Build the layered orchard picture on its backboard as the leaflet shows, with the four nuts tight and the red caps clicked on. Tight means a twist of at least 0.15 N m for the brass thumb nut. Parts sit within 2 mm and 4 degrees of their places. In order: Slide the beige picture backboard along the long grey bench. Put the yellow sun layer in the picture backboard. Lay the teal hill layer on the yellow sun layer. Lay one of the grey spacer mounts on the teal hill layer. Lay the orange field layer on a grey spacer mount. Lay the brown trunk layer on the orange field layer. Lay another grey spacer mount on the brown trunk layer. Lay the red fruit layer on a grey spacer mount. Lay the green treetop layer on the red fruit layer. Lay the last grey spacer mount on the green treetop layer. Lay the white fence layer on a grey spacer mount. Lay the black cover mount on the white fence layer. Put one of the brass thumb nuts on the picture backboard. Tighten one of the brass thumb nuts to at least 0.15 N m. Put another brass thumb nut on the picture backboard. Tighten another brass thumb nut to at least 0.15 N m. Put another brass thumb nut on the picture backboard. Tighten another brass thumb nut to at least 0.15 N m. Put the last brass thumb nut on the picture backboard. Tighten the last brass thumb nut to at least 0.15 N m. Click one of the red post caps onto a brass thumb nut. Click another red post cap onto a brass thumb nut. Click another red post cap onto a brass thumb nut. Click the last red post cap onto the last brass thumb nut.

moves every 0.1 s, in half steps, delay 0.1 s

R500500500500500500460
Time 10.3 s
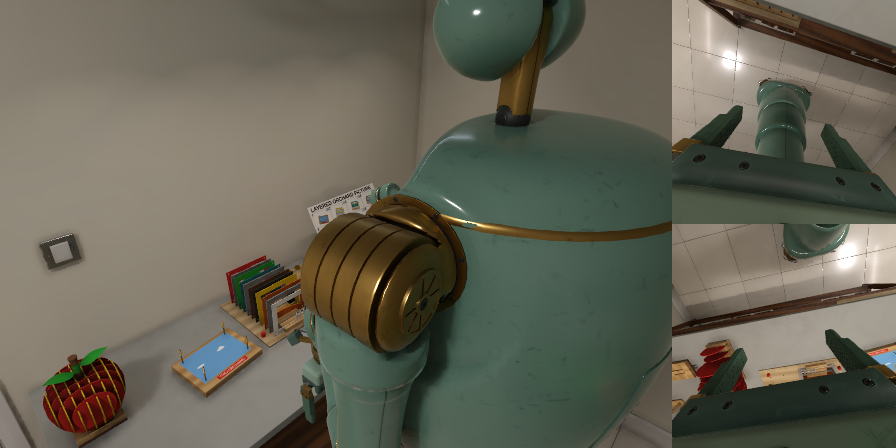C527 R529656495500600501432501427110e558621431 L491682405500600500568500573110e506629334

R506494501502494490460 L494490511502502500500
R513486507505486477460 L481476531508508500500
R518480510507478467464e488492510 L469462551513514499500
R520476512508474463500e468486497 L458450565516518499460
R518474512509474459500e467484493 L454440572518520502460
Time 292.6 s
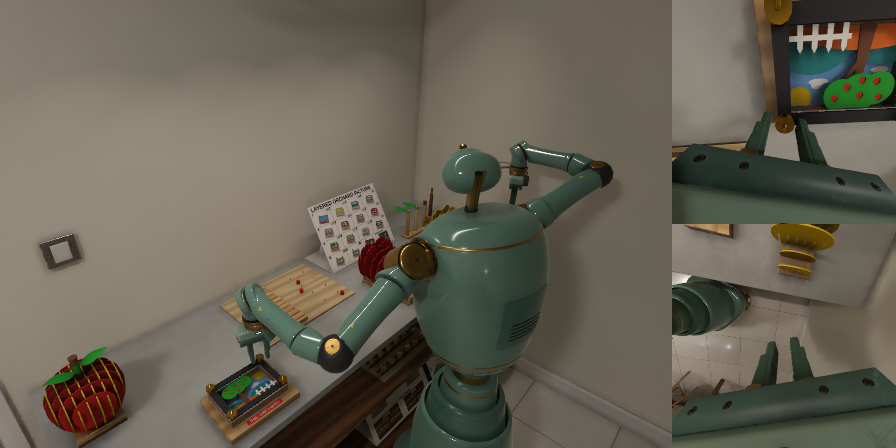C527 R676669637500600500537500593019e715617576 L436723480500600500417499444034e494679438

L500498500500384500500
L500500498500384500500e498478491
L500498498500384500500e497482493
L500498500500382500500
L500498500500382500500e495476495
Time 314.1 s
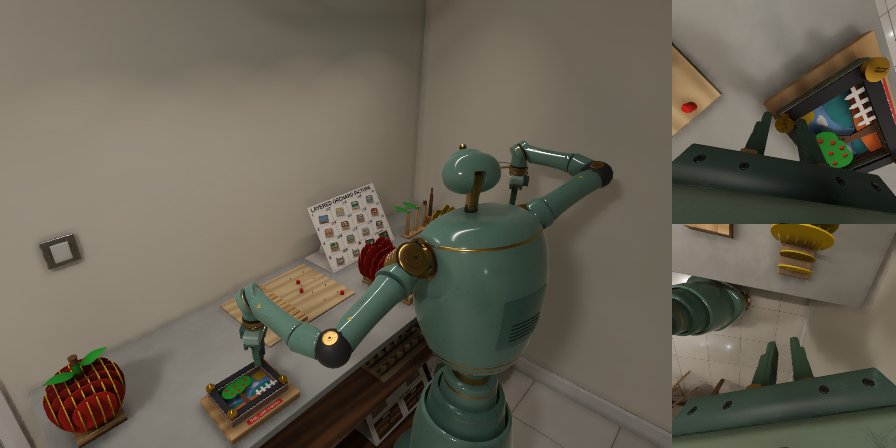C527 R676669637500600500537500593019e715617576 L435723480500600500511500401034e493671435

L500500500500418500466
L502500500500494500500e500500500
L502500500500572500500e501514504
L500500500500608500500e503522507
L500500500500614500500e505526507
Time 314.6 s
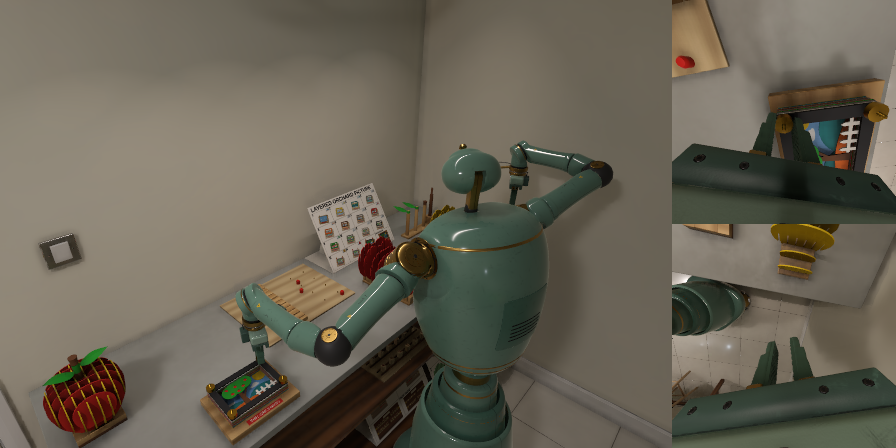C527 R676669637500600500537500593019e715617576 L436723480500600500528500404023e493671435

L500500500500614500500
L500500500500614500500e502522509
L500500500500616498500e504528511
L500500500500476500500
hold
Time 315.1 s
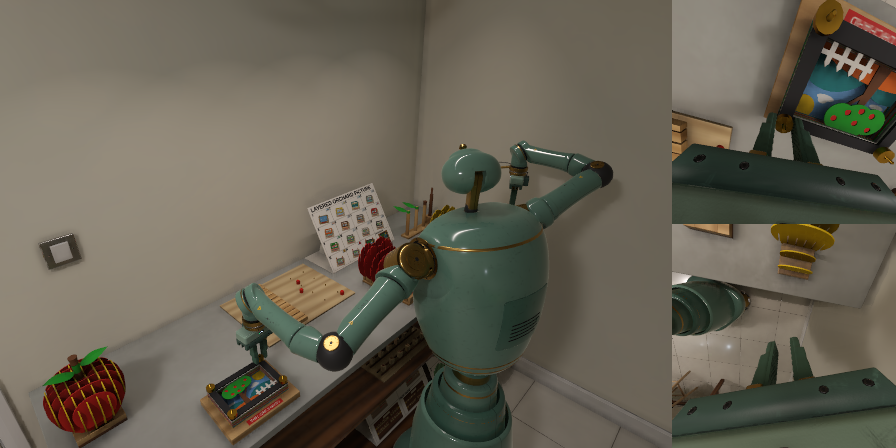C527 R676669637500600500537500593019e715617576 L436723480500600500428500430022e494677437

hold
hold
hold
L500500500500518500500
L500500500500534500500e502508502
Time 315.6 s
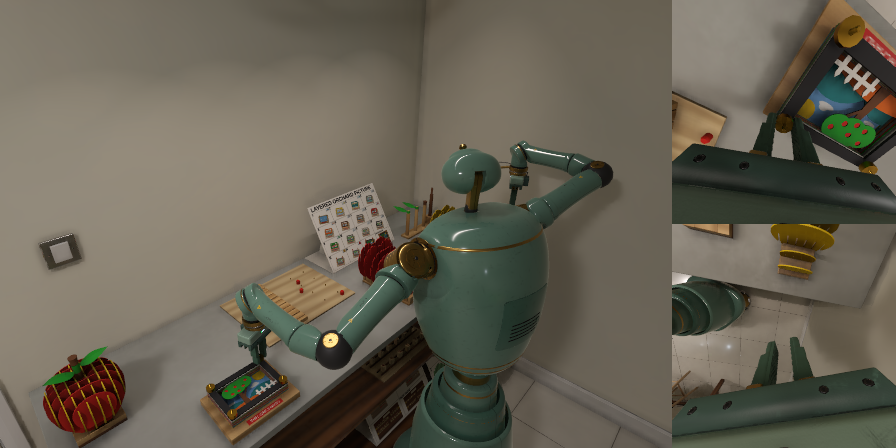C527 R676669637500600500537500593019e715617576 L435723480500600500449500414022e493674436

L500500500500526500500
L500500500500512500500
hold
hold
L502500500500502500512
